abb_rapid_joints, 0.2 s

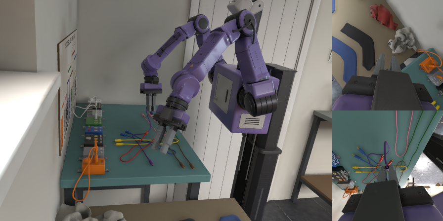R joints 154 3 23 110 16 -54 104, 441 -69 946, -7 23 -97, -95 -33 -1, 10. L joints 162 -14 -27 124 16 -21 28, 466 445 993, 34 42 -84, 77 -64 -1, 20. Torso joints 686. Base. Camera 589 1173 1349, -17 -94 -31, -98 14 11
T_ROB_R: MoveAbsJ [153.8,3.3,23.5,109.6,15.9,-54.3,104.2], vmax, fine, tool0;
T_ROB_R: g_MoveTo 10.2;
T_ROB_L: MoveAbsJ [162.4,-14.5,-27.2,123.5,16.0,-20.9,28.3], vmax, fine, tool0;
T_ROB_L: g_MoveTo 20.3;
Set_torso [685.5];
Set_base [0.0,0.0,0.0];

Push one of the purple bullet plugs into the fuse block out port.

T_ROB_R: MoveAbsJ [156.4,2.9,16.5,111.4,11.1,-55.1,102.2], vmax, fine, tool0;
T_ROB_R: g_MoveTo 0.3;
